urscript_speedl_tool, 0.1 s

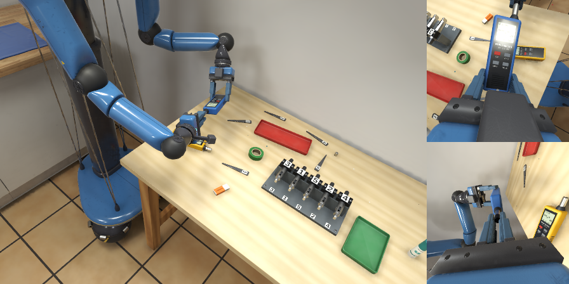R 31 662 768, 36 21 91, 19 94 -29, 12. L 106 688 923, 0 77 -64, -92 25 31, 55. Base. Camera 855, 8 71 69, 99 -11 0

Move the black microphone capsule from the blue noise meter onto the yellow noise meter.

speedl(in_tool([0.000, 0.000, 0.000, 0.00, -0.01, -2.12]), a=5) # right
rq_move(235) # right
speedl(in_tool([0.000, 0.000, 0.000, 0.00, 0.00, 0.00]), a=5) # left
rq_move(134) # left
set_base([0.000, 0.000, 0.00])
